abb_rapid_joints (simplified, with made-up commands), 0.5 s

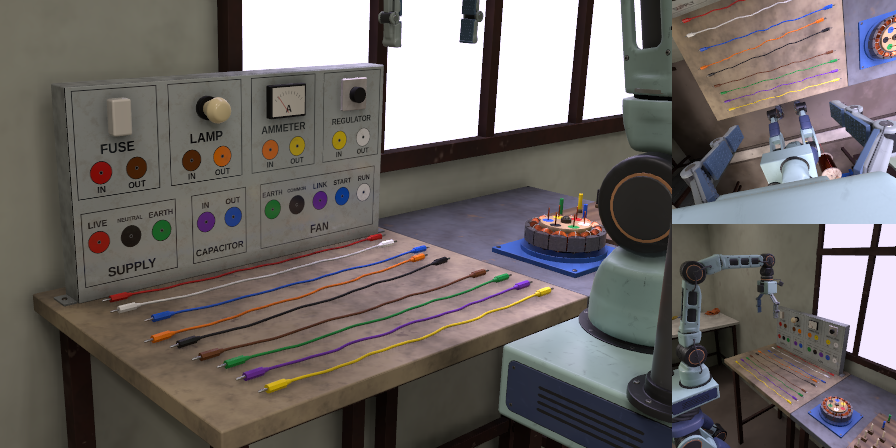R joints -7 3 -15 84 1 93 -8, 429 -51 413, 0 0 -100, 0 -100 0, 138. Torso joints 359. Base. Camera -421 831 504, 74 -62 -28, -64 -77 2
MoveAbsJ [-6.6,3.4,-14.9,83.8,0.9,93.0,-8.2], v10, fine, tool0;
g_MoveTo 138.0;
Set_torso [359.2];
Set_base [0.0,0.0,0.0];

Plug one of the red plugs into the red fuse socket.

MoveAbsJ [-6.0,3.4,-14.2,83.7,0.8,93.0,-8.1], v150, fine, tool0;
Set_torso [308.4];
